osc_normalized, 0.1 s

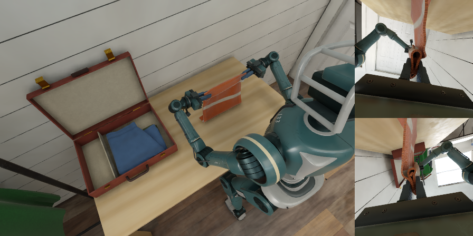R 494 -136 205, 1 98 -18, -100 2 1, 11. L 494 104 203, -1 -98 -17, 100 -1 0, 15. Base. Camera -37 514 1006, 51 -20 -84, -49 -87 -9

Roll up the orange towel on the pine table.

[0.000, 0.000, 0.000, 0.000, 0.000, 0.000, 0.85, 0.000, 0.000, 0.000, 0.000, 0.000, 0.000, 0.81, 0.000, 0.000, 0.000]
